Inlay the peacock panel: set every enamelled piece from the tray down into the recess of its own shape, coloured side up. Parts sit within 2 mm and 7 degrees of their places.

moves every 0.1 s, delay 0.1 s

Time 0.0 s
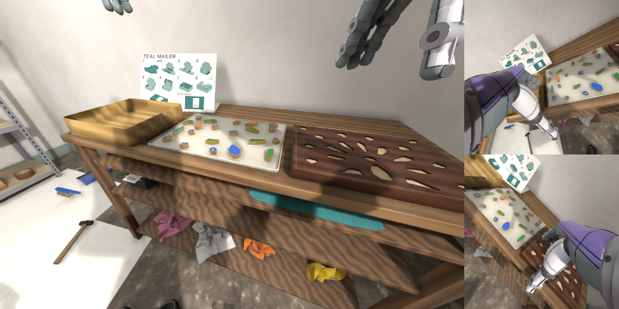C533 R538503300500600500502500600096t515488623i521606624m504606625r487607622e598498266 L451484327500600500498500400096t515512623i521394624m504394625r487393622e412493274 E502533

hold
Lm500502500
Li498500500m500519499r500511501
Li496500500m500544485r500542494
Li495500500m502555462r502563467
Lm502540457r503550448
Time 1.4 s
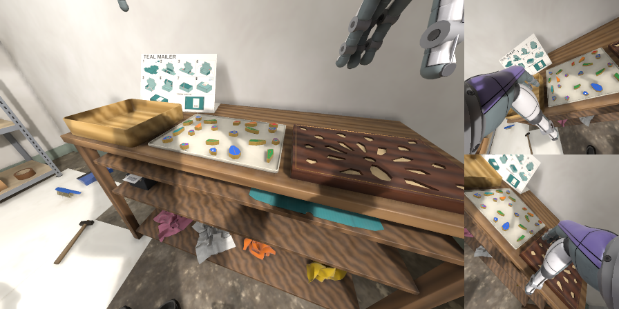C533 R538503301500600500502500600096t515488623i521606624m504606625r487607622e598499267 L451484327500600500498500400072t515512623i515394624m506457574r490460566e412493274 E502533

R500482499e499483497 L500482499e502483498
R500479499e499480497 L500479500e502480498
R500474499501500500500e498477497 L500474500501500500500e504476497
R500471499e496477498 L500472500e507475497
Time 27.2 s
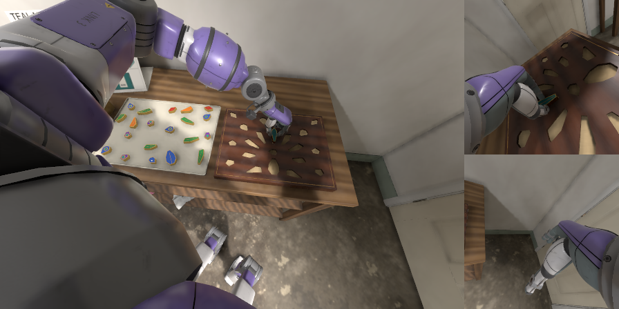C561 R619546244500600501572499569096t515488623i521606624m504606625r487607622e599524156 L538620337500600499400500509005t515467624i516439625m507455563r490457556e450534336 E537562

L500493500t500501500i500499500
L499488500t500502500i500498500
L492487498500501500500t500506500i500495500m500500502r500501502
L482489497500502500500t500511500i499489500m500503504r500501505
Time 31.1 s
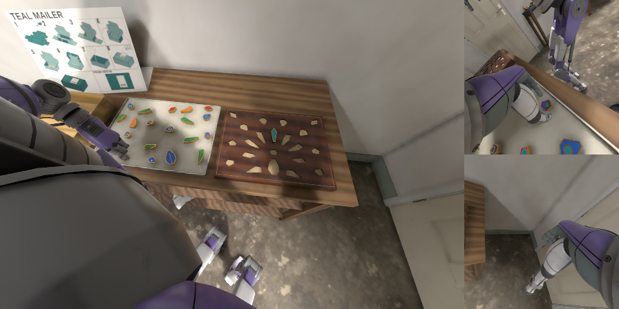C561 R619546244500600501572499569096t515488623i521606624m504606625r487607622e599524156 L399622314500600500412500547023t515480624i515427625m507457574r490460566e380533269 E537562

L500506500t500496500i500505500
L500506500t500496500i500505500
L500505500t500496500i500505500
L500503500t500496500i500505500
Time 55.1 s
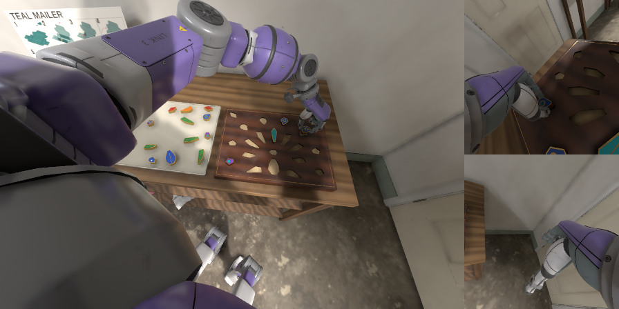C561 R619546244500600501572499569096t515488623i521606624m504606625r487607622e599524156 L567618341500600500410500543011t515471624i515435625m507455563r490457556e483540331 E537562

L500504501
L500503500
L500502500
L500502500
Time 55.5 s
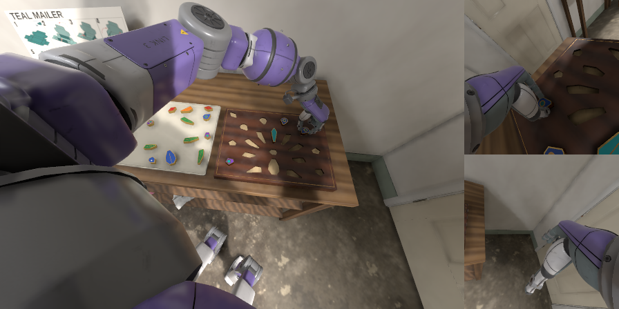C561 R619546244500600500572499569096t515488623i521606624m504606625r487607622e599524156 L567619341500600500410500543011t515471624i515435625m507455563r490457556e483542331 E537562

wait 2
Lt502484495i503516495
L500500500t501492498i501508498
Lt500501500i500499500
hold
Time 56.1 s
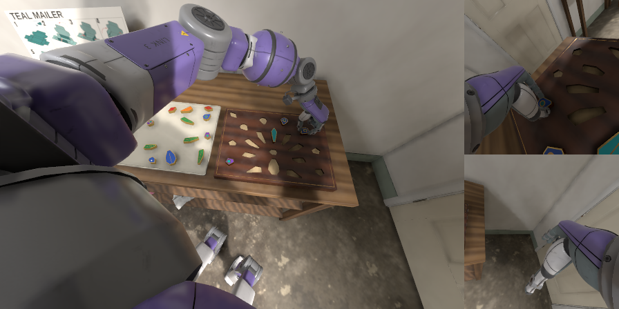C561 R619546244500600501572499569096t515488623i521606624m504606625r487607622e599524156 L567620341500600500410500543011t515471624i515435625m507455563r490457556e484542331 E537562

L500498500t500501500i500499500
L500493500t500502500i500498500
L499488500t500503500i500497500
L491487500t500509500i500491500m500501505r500502504
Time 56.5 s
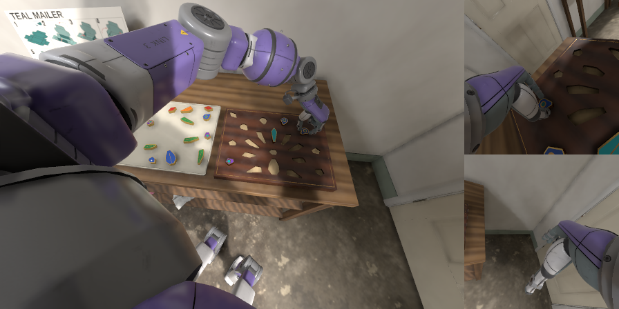C561 R619546244500600501572499569096t515488623i521606624m504606625r487607622e599524156 L567619341500600500410500543014t515473624i515433625m507455563r490457556e483541331 E537562

L481490500500500501500t500509500m500502507r500503506e480485508
L467492501m500502507r500502507e469483511
L456495500500499500500i500498500m499500506r500501505e456485511
L446497500m499499504r500500504e449488510
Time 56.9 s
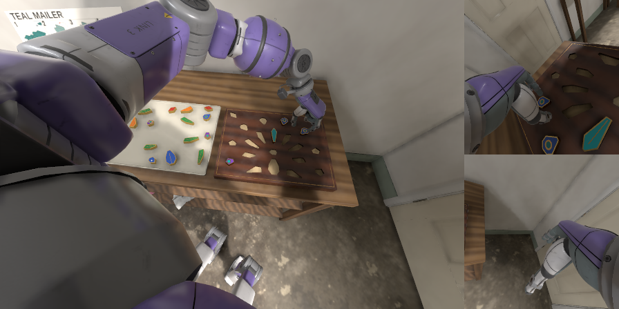C561 R619546244500600501572499569096t515488623i521606624m504606625r487607622e599524156 L560614341500600500410500543027t515482624i515424625m507457569r490460562e475535335 E537562

L441498500m500499503e443489505
L439499500e444492501
L439500500499499501500m500500501e444494496
L437501500499499501500e444496492
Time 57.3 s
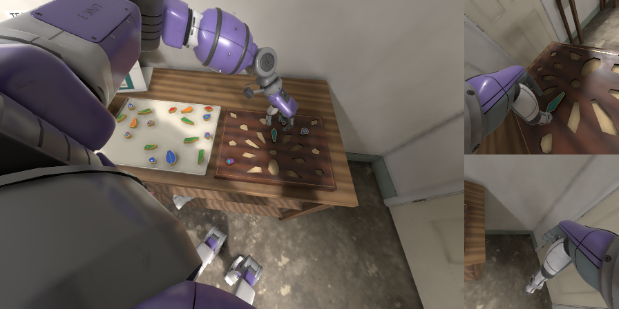C561 R619546244500600501572499569096t515488623i521606624m504606625r487607622e599524156 L536613341501600501409500541028t515483624i515423625m506456574r490460566e452531337 E537562

L438500500
L439501499
L440499500
L440500500499499501500
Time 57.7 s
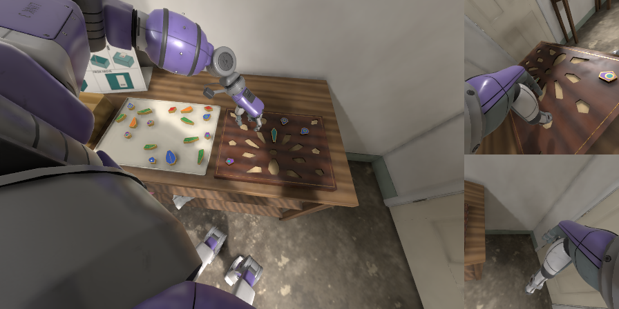C561 R619545244500600501572499569096t515488623i521606624m504606625r487607622e599524156 L509613340500600500409500540028t515483624i515423625m506457574r490460566e427530331 E537562

L440501500
L439501500
L439500500500499500500
L439500500
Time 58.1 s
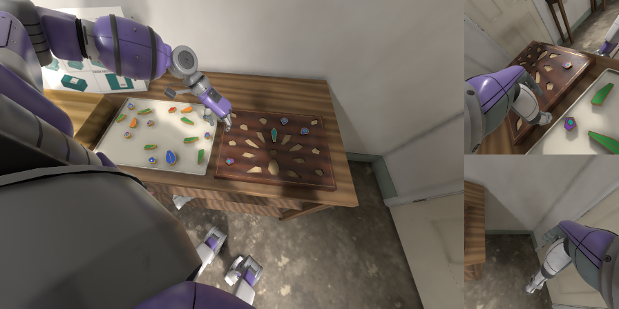C561 R619545244500600501572499569096t515488623i521606624m504606625r487607622e599524156 L483613340500600500408500540028t515483624i515423625m506457574r490460566e407530318 E537562

L439500500
L440500501
Re500499500 L438500501500499501500e477503467
L438500500
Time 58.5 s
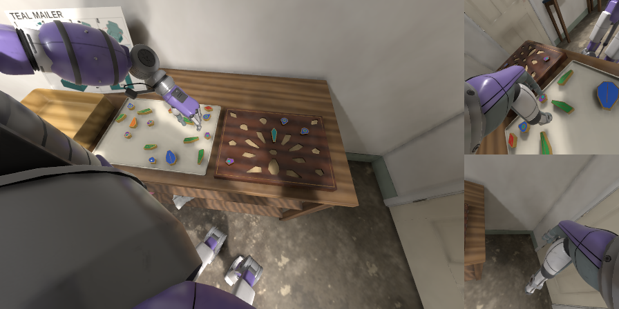C561 R619546244500600501572499569096t515488623i521606624m504606625r487607622e599524156 L457613339501600500408501539028t515483624i515423625m506457574r490460566e394530304 E537562

L440500500
L438501500
L439501500500499501500
L439500500
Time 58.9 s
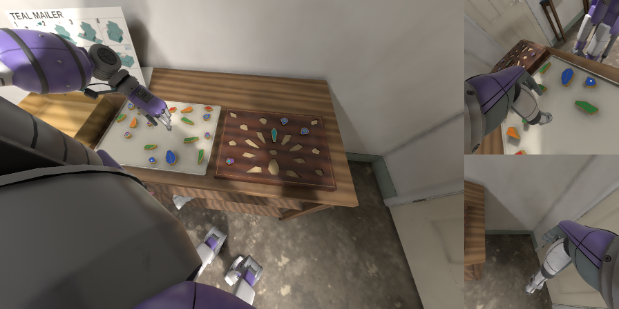C561 R619546244500600501572499569096t515488623i521606624m504606625r487607622e599524156 L431613339500600500407500538028t515483624i515423625m506457574r490460566e387531291 E537562

L439501500e496503491
Re501502501 L447506500e499506498
L455512501499499501500
L467516501
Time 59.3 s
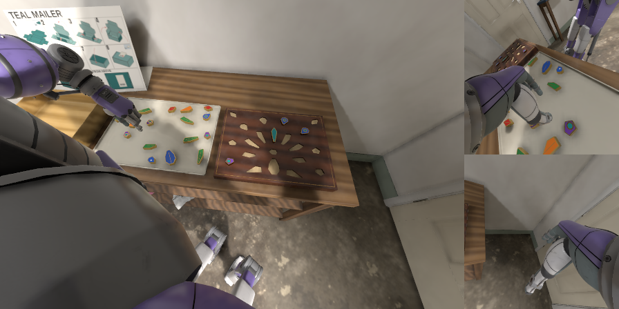C561 R618545244500600500572500569096t515488623i521606624m504606625r487607622e599524156 L405613338500600500407500537028t515483624i515423625m506457574r490460566e385531287 E537562

L477518501
L487513501
L494507501
hold
